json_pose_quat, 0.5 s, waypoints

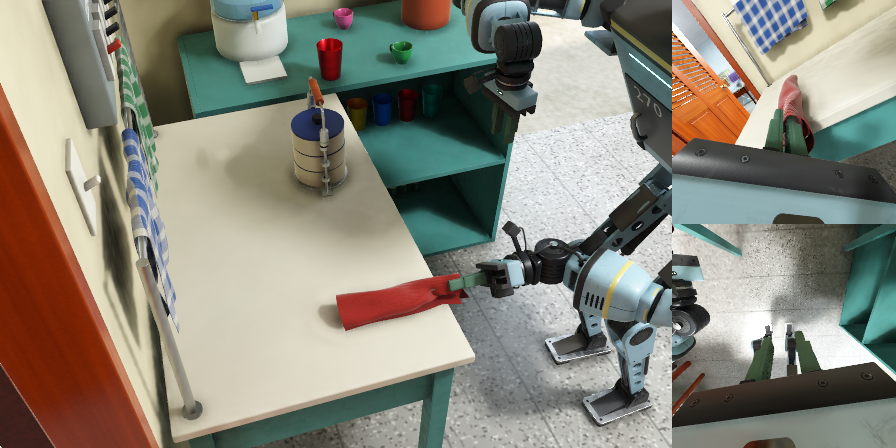R 434 -79 310, -1 0 -100, 18 -98 0, 30. L 634 157 159, 100 -2 0, -1 -72 -69, 4. Base. Camera 1065 923 1145, -18 -70 -69, -96 28 -3
{"right": {"position": [0.434, -0.079, 0.310], "rotation": [0.001, -0.996, -0.091, 0.003], "gripper": 0.030}, "left": {"position": [0.634, 0.157, 0.159], "rotation": [0.259, -0.654, 0.271, -0.657], "gripper": 0.004}, "base": [0.000, 0.000, 0.000]}

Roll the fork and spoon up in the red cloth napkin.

{"left": {"position": [0.634, 0.167, 0.157], "rotation": [0.135, -0.690, 0.145, -0.696], "gripper": 0.005}}
